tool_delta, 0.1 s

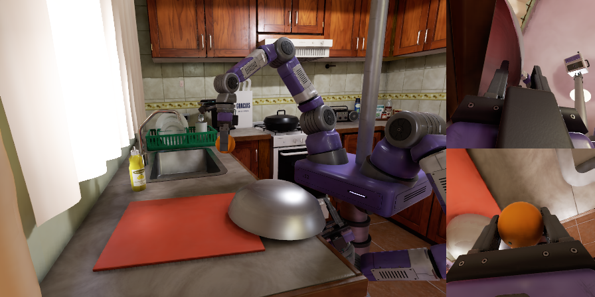R -1 189 845, -6 100 -6, 8 7 99, 68. L 261 323 610, -46 -89 2, 89 -46 -4, 42. Camera 343, -1 23 97, 100 3 0

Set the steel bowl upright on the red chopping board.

R504508500498500499498 L500500505499501501500
